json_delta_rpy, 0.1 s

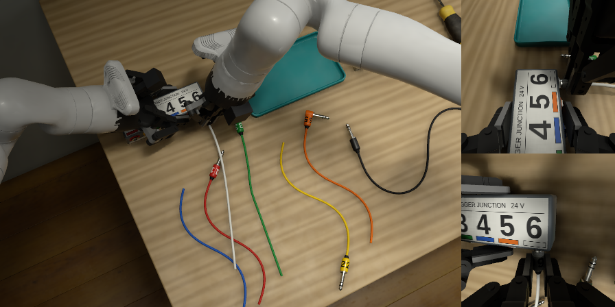R 668 54 41, 7 27 -96, 7 -96 -26, 11. L 710 109 37, 6 -76 -65, -100 -6 -3, 53. Camera 336 185 885, 28 -16 -95, -38 -93 4

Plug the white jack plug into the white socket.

{"right": {"position": {"x": 0.0, "y": 0.1, "z": 0.0}, "grip": 0.00}, "left": {"position": {"x": -0.1, "y": -0.2, "z": -0.4}, "grip": 0.50}}
